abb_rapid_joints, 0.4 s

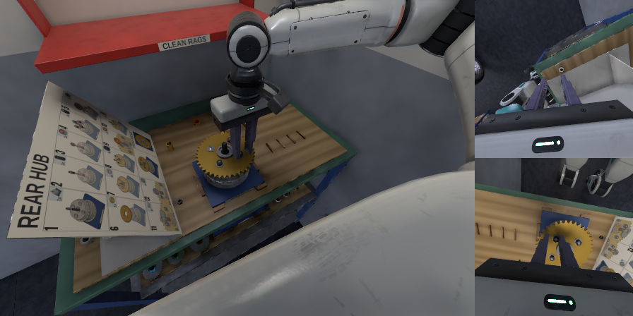R joints 109 42 -105 113 102 -82 62, 412 -165 145, 0 0 -100, -10 99 0, 26. L joints 110 73 -91 112 108 -102 -63, 376 332 224, -3 -10 -99, 97 -25 0, 36. Torso joints 338. Base. Head -24 52. Camera 139 -30 500, 57 -25 -79, -40 -92 0
T_ROB_R: MoveAbsJ [109.3,42.1,-105.5,112.8,102.2,-82.4,62.1], vmax, fine, tool0;
T_ROB_R: g_MoveTo 25.9;
T_ROB_L: MoveAbsJ [110.5,73.2,-91.1,112.4,108.3,-102.2,-62.5], vmax, fine, tool0;
T_ROB_L: g_MoveTo 36.0;
Set_torso [338.2];
Set_base [0.0,0.0,0.0];
Set_head [-23.8,51.8];

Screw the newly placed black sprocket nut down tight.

T_ROB_R: MoveAbsJ [106.4,42.5,-101.7,112.6,100.9,-84.7,11.7], vmax, fine, tool0;
T_ROB_L: MoveAbsJ [110.6,73.1,-91.0,112.4,108.5,-102.3,-62.5], vmax, fine, tool0;
Set_torso [337.3];
Set_base [-0.1,0.0,0.0];
Set_head [-23.7,51.8];
